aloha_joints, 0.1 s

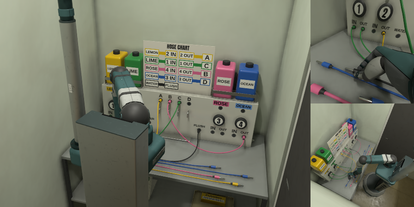R joints -42 78 105 -50 47, 430 378 18, -6 54 -84, 99 10 0, 5, tips 18 26 125, 17 49 125, 6 44 68. Torso joints 820. Base. Camera -816 -518 1072, 80 39 -45, 45 -90 1
[-0.729, 1.355, 1.827, -0.875, 0.827, 0.05, 0.018, 0.026, 0.125, 0.017, 0.049, 0.125, 0.006, 0.044, 0.068, 0.820, 0.000, 0.000, 0.000]

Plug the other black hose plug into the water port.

[-0.726, 1.344, 1.832, -0.869, 0.823, 0.00, 0.016, 0.037, 0.123, 0.018, 0.043, 0.123, 0.006, 0.044, 0.069, 0.820, 0.000, 0.000, 0.000]
